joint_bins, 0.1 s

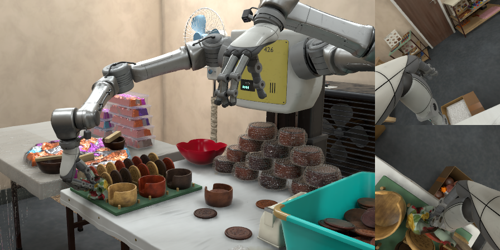R joints 62 48 -72 76 85 -81 43, 640 -293 58, -71 5 -71, 70 -5 -71, 0, tips 17 44 135, 26 55 136, 7 54 137, -11 52 132. L joints 65 71 -39 105 69 -84 45, 697 363 426, 0 0 -100, -100 0 0, 104, tips 9 10 133, 25 -112 135, 6 -113 135, -11 -113 131. Torso joints 729. Base. Camera 1421 923 560, -70 -69 -21, -70 71 0

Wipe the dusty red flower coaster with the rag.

127 127 128 127 127 129 127 0 128 128 128 128 128 128 128 128 128 128 128 128 128 128 128 128 128 128 128 255 128 128 128 128 128 128 128 128 128 128 128 128 128 128 128 128
